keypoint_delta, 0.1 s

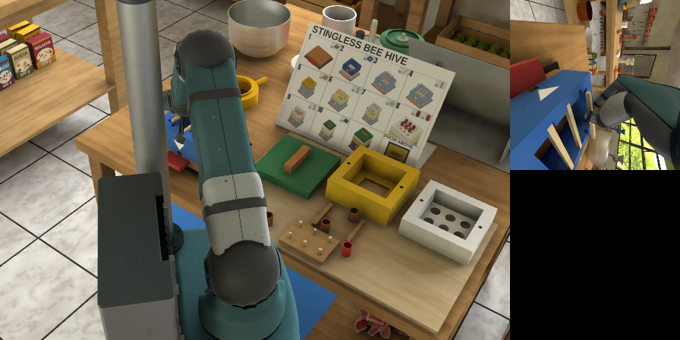R -148 928 1284, 38 71 59, -85 1 53, 0, tips 17 39 124, 16 57 125, 6 45 63. Base. Camera 1053, 2 66 75, 100 -4 0

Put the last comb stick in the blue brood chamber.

R499506500503499499495498504t500511497i502490496m500500500 B500500500
